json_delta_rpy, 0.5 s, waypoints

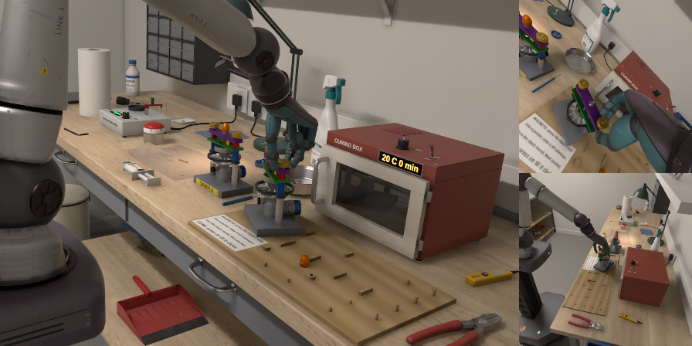R 548 59 160, -1 0 -100, 98 18 -1, 31, tips 15 24 124, 24 70 125, 6 69 126, -10 40 66, -22 39 59. Base. Camera -97 -702 456, 58 75 -31, 80 -59 7

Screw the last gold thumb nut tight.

{"arm": {"position": {"x": 1.3, "y": 0.6, "z": 0.3}, "rotation": {"roll": 0.0, "pitch": -0.4, "yaw": 51.1}, "thumb": {"thumb_x": 0.0, "thumb_y": -0.6, "thumb_z": 0.1}, "index": {"index_x": 0.0, "index_y": -0.4, "index_z": -0.1}, "middle": {"middle_x": 0.0, "middle_y": -0.1, "middle_z": 0.0}, "ring": {"ring_x": 0.0, "ring_y": -0.1, "ring_z": 0.0}, "little": {"little_x": 0.0, "little_y": 0.2, "little_z": -0.1}}, "base": {"forward": -0.1, "left": 0.0, "turn_left": 0.0}}
